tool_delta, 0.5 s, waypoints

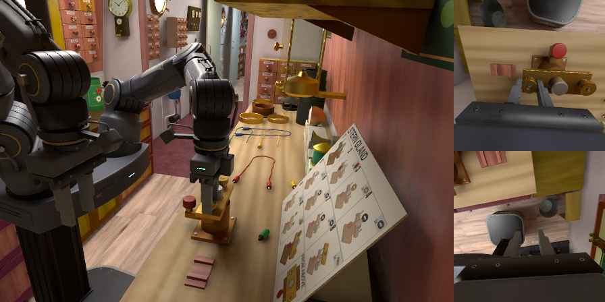R -237 298 430, -1 100 0, -30 0 -95, 33. L -20 344 543, 1 100 0, 25 0 97, 29. Base. Camera 453, 2 38 92, 100 -4 0

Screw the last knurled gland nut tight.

R500500500500501501500 L501500501500500548515 B501500500
